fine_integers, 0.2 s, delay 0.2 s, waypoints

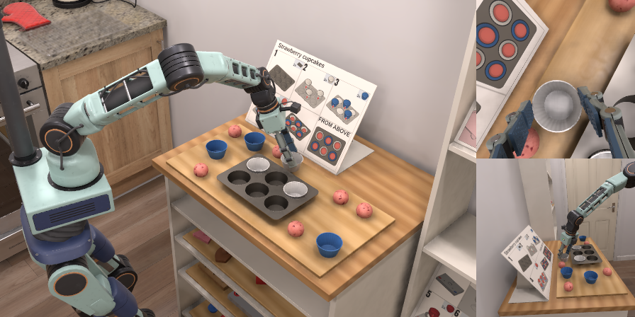R 667 -65 65, 35 -20 -91, -50 -87 0, 65. Camera -115 -1353 1180, 34 72 -60, 90 -43 -1
66697,-6504,6544,28737,-7706,6062,6519

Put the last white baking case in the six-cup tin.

64022,-7941,12195,28771,-7593,6136,6161
